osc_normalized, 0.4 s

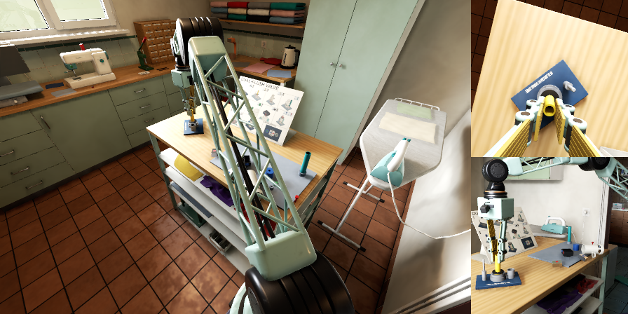R 952 -472 114, 0 0 -100, 13 -99 0, 20. Camera 37 147 642, 52 -57 -64, -74 -67 0

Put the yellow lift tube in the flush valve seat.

[0.002, -0.001, -0.019, 0.000, 0.000, 0.000, 1.00]
